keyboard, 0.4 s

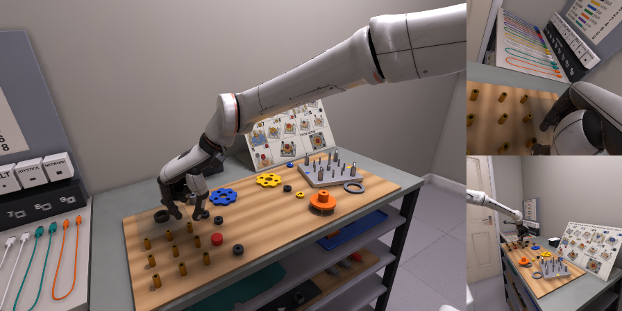R -150 389 508, -3 100 1, -99 -3 17, 12, tips 21 43 177, 21 91 179, 9 62 105, -14 57 94, -30 56 85. Base. Camera 1257, -3 42 91, 100 8 0

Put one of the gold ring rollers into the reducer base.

> a1 f2 s1 x1
